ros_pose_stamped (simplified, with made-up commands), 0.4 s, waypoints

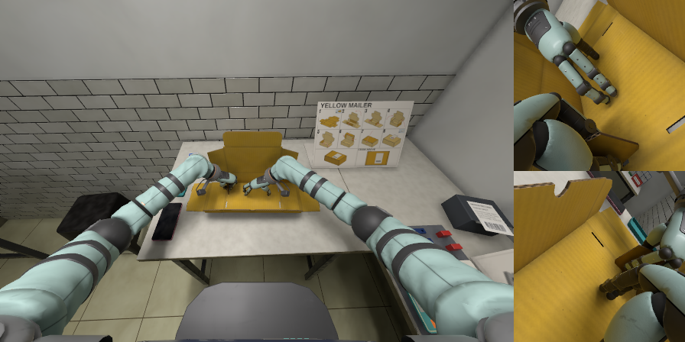R 498 -2 863, 9 1 -100, 5 100 2, 81, tips 12 -8 103, 18 89 104, 4 91 105. L 522 115 873, 17 5 -98, -22 98 1, 0, tips 13 -26 105, 20 -36 103, 4 -38 103. Base. Head 0 46. Camera 88 1 1465, 67 0 -74, 0 -100 0
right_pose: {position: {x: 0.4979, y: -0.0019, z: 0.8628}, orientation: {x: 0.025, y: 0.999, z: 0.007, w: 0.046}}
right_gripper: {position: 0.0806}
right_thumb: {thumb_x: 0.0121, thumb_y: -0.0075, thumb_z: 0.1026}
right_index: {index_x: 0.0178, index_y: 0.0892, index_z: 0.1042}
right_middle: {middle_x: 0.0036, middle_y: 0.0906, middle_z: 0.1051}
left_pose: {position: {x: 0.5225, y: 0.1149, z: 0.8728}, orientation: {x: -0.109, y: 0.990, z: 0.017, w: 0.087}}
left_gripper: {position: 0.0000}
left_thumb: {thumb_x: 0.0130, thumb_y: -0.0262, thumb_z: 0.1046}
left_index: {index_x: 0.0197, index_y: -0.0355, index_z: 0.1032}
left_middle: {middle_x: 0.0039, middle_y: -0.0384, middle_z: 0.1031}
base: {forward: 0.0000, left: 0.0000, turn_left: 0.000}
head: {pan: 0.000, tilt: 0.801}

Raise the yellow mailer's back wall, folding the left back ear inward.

right_pose: {position: {x: 0.5003, y: -0.0046, z: 0.8521}, orientation: {x: 0.026, y: 0.999, z: 0.004, w: 0.042}}
right_gripper: {position: 0.0702}
right_thumb: {thumb_x: 0.0119, thumb_y: -0.0051, thumb_z: 0.1023}
right_index: {index_x: 0.0178, index_y: 0.0890, index_z: 0.1043}
right_middle: {middle_x: 0.0012, middle_y: 0.0856, middle_z: 0.1061}
left_pose: {position: {x: 0.5244, y: 0.1146, z: 0.8587}, orientation: {x: -0.109, y: 0.993, z: 0.020, w: 0.049}}
left_thumb: {thumb_x: 0.0167, thumb_y: -0.0423, thumb_z: 0.0993}
left_index: {index_x: 0.0162, index_y: -0.0292, index_z: 0.1000}
left_middle: {middle_x: 0.0041, middle_y: -0.0369, middle_z: 0.1029}
base: {forward: 0.0002, left: -0.0001, turn_left: 0.000}
